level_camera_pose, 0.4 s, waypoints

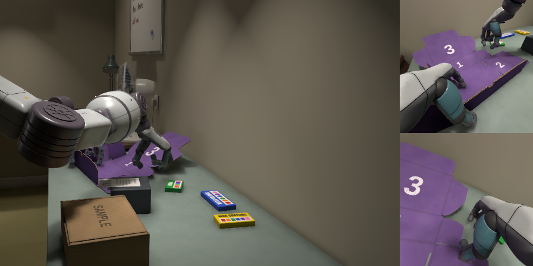R -163 374 1299, -22 97 9, 93 18 31, 36, tips 23 19 140, 23 96 141, 8 55 93. L -437 389 1427, 3 91 -41, -96 -9 -27, 53, tips 22 -9 153, 23 -109 154, 8 -54 91. Base. Camera 416, 1 18 98, 100 -4 0
R459594575478597509593518531036t500500500i500500500m500500500 L391597607503591459404491473053t500500500i500500500m500500500 B500500500

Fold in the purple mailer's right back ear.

R461596575479597510596518522036 L390601606498591458405485473050i498504500
